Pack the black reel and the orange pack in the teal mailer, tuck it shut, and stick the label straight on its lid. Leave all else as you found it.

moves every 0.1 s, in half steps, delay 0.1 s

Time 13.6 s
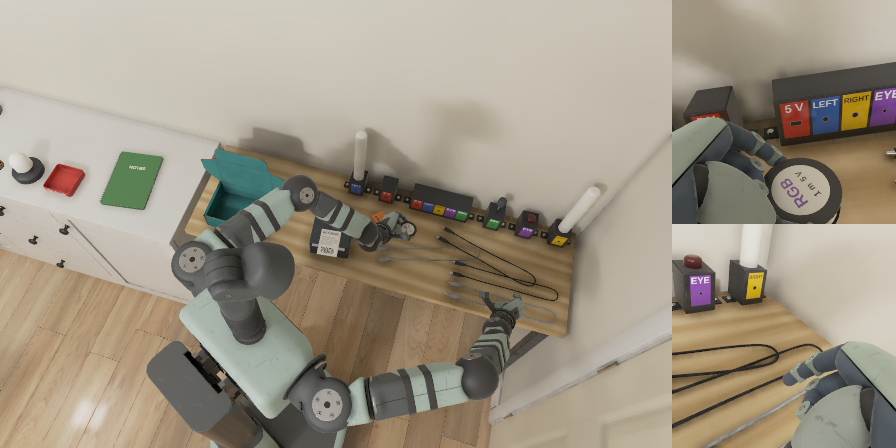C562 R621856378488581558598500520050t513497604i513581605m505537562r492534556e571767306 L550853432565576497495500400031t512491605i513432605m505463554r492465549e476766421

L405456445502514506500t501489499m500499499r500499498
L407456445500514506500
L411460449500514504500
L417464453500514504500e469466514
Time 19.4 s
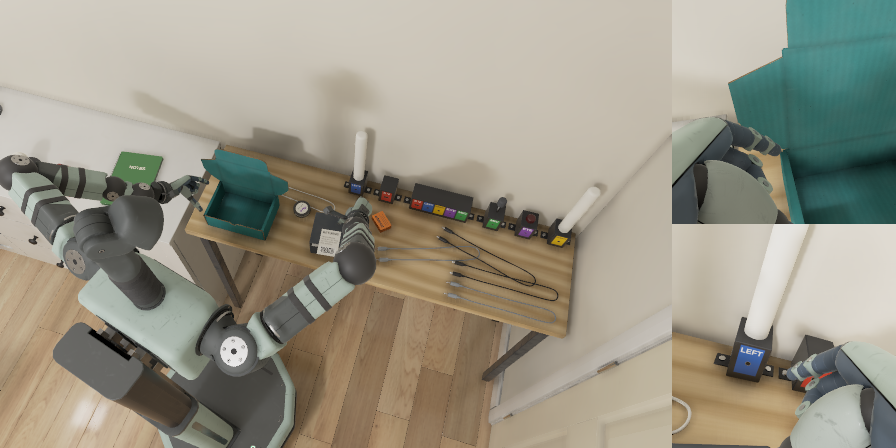C562 R511844446465588532563497578060t513490603i513589604m505537562r492534556e511751364 L400840458568573487491491401060t513510603i513411604m505463562r492466556e308763427

R422502528494474494500 L437498553494506494500e529430510
R410508533494468492500 L454498570492510492500e537456522
R404520535492464492500 L477498579492512492500e534490530
R412534535492462492500 L504498568494512492500
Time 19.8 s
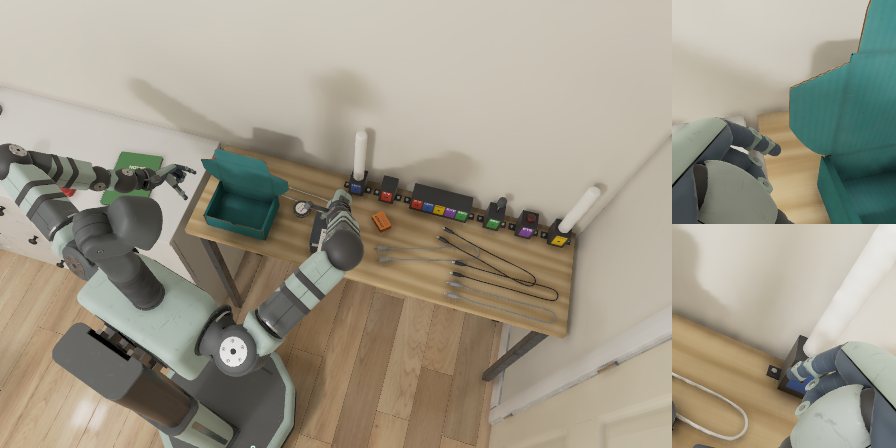C562 R494846453464591521545498589060t513490603i513589604m505537562r492534556e502752373 L389840471571568481485488402060t513510603i513411604m505463562r492466556e314753430

R428544532494462492500 L517498547496508494500
R455548521496464492500 L515498521
R477542511496472494500
R494522502498486498500 L502494494500500500500
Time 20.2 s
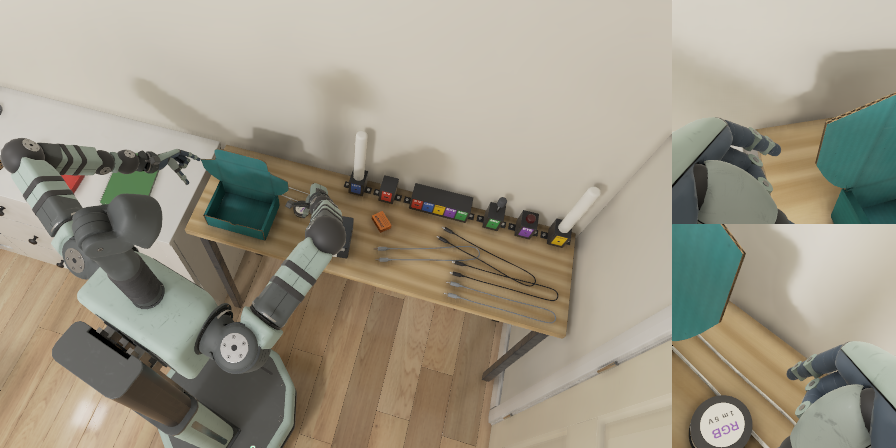C562 R481855459466594507520500598060t513490603i513589604m505537562r492534556e496760382 L392840480572565475480486403060t513510603i513411604m505463562r492466556e316756433

L500496494
hold
hold
hold
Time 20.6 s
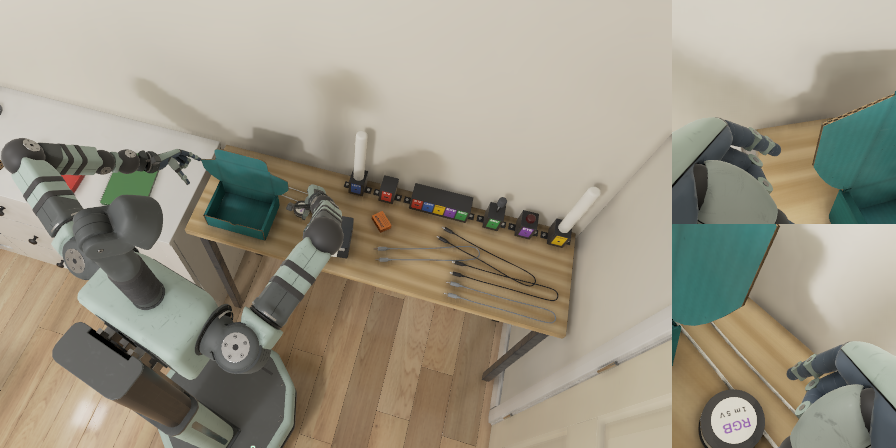C562 R480857459466594505516500599060t513490603i513589604m505537562r492534556e495761382 L392840480572565475479486403060t513510603i513411604m505463562r492466556e316756433

hold
R504500496
R504502496 L502496496
hold
hold
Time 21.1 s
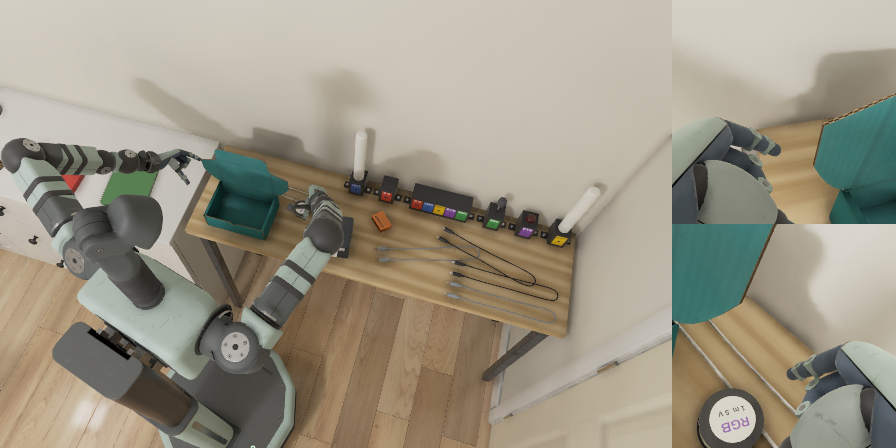C562 R481858459466594505516501599060t513490603i513589604m505537562r492534556e496762382 L392840480572565475479486403060t513510603i513411604m505463562r492466556e316756433

hold
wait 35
R494508502
R486520505
R482526507
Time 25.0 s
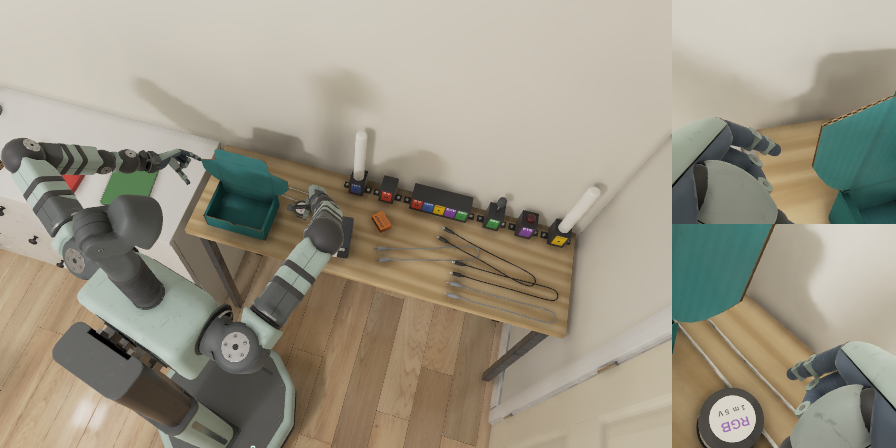C562 R480859459466594505516501599060t513490603i513589604m505537562r492534556e495764383 L392840480572565475479486403060t513510603i513411604m505463562r492466556e316756433

R484526507
R488526505
R490526503 L500498496
R494526502
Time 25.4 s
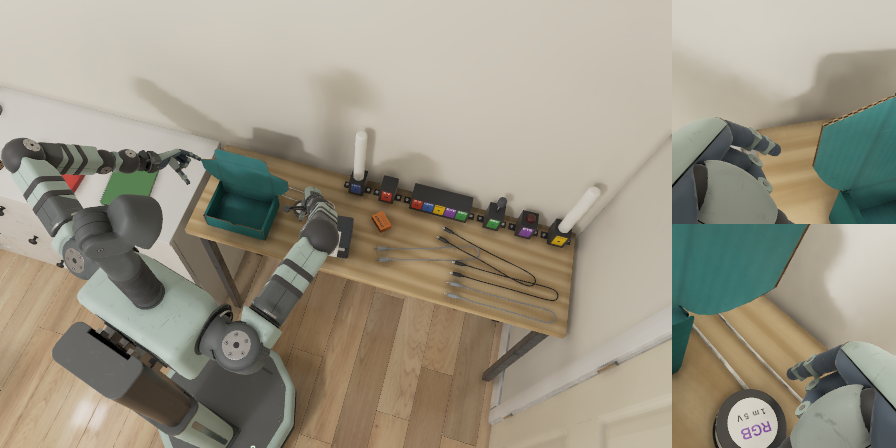C562 R477865461466594505516501599060t513490603i513589604m505537562r492534556e492769385 L392840480572565475480486403060t513510603i513411604m505463562r492466556e316756433

R498526498
R500516496
hold
hold
